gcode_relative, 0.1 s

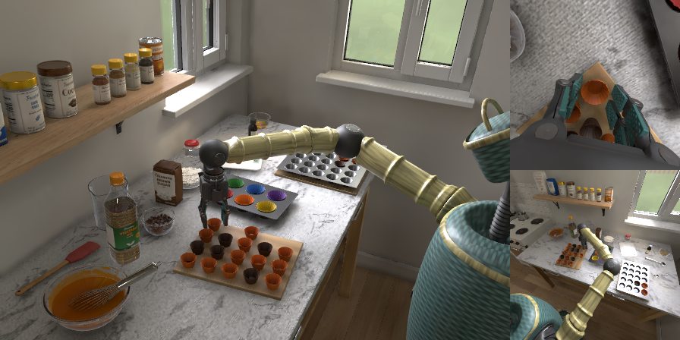R 814 132 52, 0 0 -100, -64 -77 0, 52. Base. Camera 18 1096 913, 49 -73 -48, -82 -57 4

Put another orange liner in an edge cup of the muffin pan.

G91 G1 X0.1 Y-0.2 Z-1.1 A0.2 B0.1 C0.0 S37.0
